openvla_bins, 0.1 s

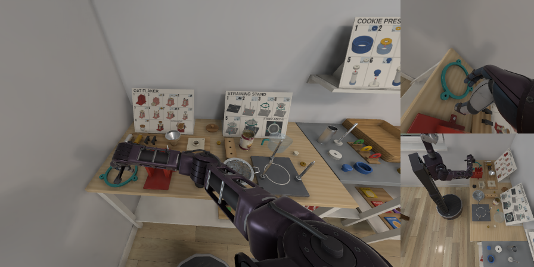R -327 160 593, 7 58 81, -96 -19 22, 47, tips 13 10 104, 20 69 105, 5 69 105, -8 34 55, -18 33 50. Base. Head -23 42. Camera 1438, 0 -74 -67

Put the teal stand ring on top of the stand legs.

125 136 138 129 132 132 149 128 128 128 128 128 128 128 128 128 128 128 128 128 128 128 128 128 128 128 128
